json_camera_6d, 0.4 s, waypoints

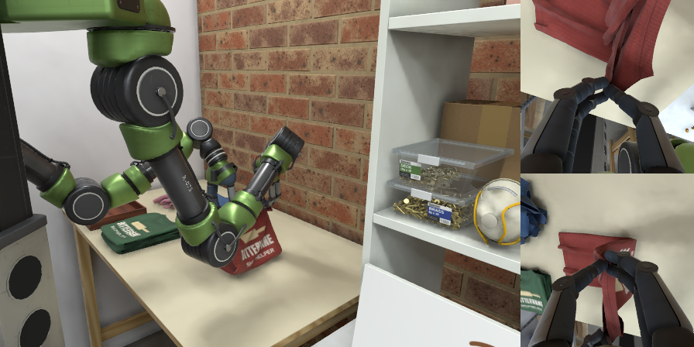R 17 89 1205, -1 87 49, 73 35 -59, 0, tips 0 -8 145, 12 5 147, -12 4 147. L -108 113 1103, 0 98 22, 87 10 -48, 0, tips 0 4 145, 12 -7 146, -12 -4 146. Base. Camera 587, 0 -96 -27
{"right": {"position": [0.017, 0.089, 1.205], "rotation": [0.683, -0.352, 0.640, 0.730, 0.346, -0.590], "gripper": 0.000, "thumb": [0.000, -0.008, 0.145], "index": [0.012, 0.005, 0.147], "middle": [-0.012, 0.004, 0.147]}, "left": {"position": [-0.108, 0.113, 1.103], "rotation": [0.487, -0.192, 0.852, 0.873, 0.102, -0.476], "gripper": 0.000, "thumb": [0.000, 0.004, 0.145], "index": [0.012, -0.007, 0.146], "middle": [-0.012, -0.004, 0.146]}, "base": [0.000, 0.000, 0.000]}

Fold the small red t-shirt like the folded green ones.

{"right": {"position": [-0.012, 0.116, 1.253], "rotation": [0.637, -0.326, 0.699, 0.771, 0.270, -0.577], "gripper": 0.000, "thumb": [0.000, 0.023, 0.125], "index": [0.012, -0.020, 0.131], "middle": [-0.012, -0.021, 0.132]}, "left": {"position": [-0.142, 0.141, 1.155], "rotation": [0.495, -0.210, 0.843, 0.869, 0.115, -0.482], "gripper": 0.000, "thumb": [0.000, -0.026, 0.124], "index": [0.012, 0.019, 0.133], "middle": [-0.012, 0.018, 0.133]}, "base": [0.000, 0.000, 0.000]}
